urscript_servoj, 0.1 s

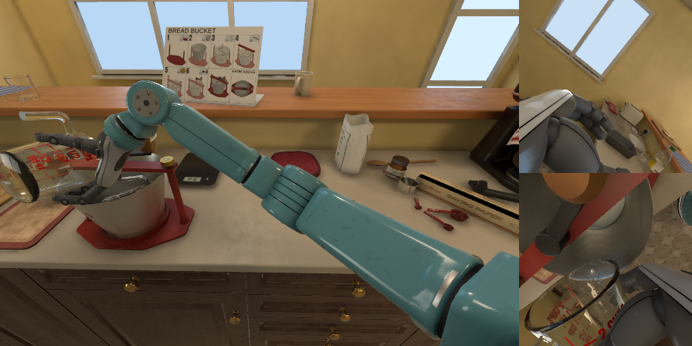R joints 82 -1 -43 67 78 -73 170, 600 145 250, 34 94 2, -22 10 -97, 94, tips 15 -8 124, 21 104 125, 4 99 127. L joints 70 77 -31 133 22 -97 149, 509 443 380, 99 0 -15, 0 -100 1, 50, tips 15 -14 124, 24 -79 125, 6 -79 125. Torso joints 281. Base. Head -27 35. Camera 158 -40 454, 73 -37 -57, -45 -89 0
servoj([1.4399, -0.0170, -0.7586, 1.1739, 1.3575, -1.2790, 2.9725]) # right
rq_move(4) # right
set_thumb([0.015, -0.008, 0.124]) # right
set_index([0.021, 0.104, 0.125]) # right
set_middle([0.004, 0.099, 0.127]) # right
servoj([1.2167, 1.3360, -0.5328, 2.3233, 0.3826, -1.6960, 2.5969]) # left
rq_move(123) # left
set_thumb([0.015, -0.014, 0.124]) # left
set_index([0.024, -0.079, 0.125]) # left
set_middle([0.006, -0.079, 0.125]) # left
set_torso([0.281])
set_base([0.000, 0.000, 0.0000])
set_head([-0.4680, 0.6029])

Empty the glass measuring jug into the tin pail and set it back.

servoj([1.4407, -0.0163, -0.7586, 1.1762, 1.3579, -1.2790, 2.9743]) # right
rq_move(43) # right
set_thumb([0.016, 0.034, 0.126]) # right
set_index([0.019, 0.078, 0.129]) # right
set_middle([0.004, 0.081, 0.126]) # right
servoj([1.2163, 1.3372, -0.5324, 2.3247, 0.3832, -1.6963, 2.5978]) # left
rq_move(122) # left
set_thumb([0.015, -0.015, 0.124]) # left
set_base([0.000, 0.000, -0.0002])
set_head([-0.4655, 0.6039])
